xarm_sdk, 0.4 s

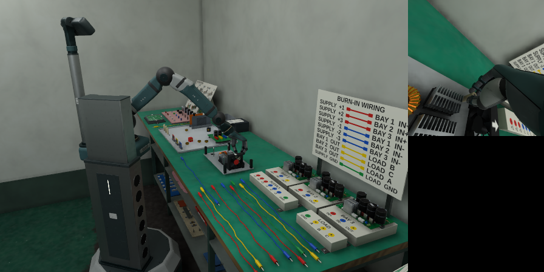R 224 -604 869, -9 -4 -100, 37 -93 0, 6, tips 15 34 125, 22 56 126, 4 54 125. Base. Camera -1328 -917 1527, 90 30 -33, 31 -95 -3
arm.set_servo_cartesian([224.2, -604.2, 869.0, -179.9, 5.7, 21.9])
arm.set_gripper_position(51)
arm.move_thumb(15.4, 34.2, 124.7)
arm.move_index(21.6, 55.8, 125.8)
arm.move_middle(4.5, 54.3, 125.3)
base.move(0.0, 0.0, 0.0)

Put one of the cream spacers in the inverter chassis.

arm.set_servo_cartesian([224.3, -604.3, 858.9, -180.0, 5.6, 22.0])
arm.set_gripper_position(0)
arm.move_thumb(15.4, 35.7, 124.2)
arm.move_index(21.6, 54.7, 125.8)
arm.move_middle(4.5, 53.2, 125.3)
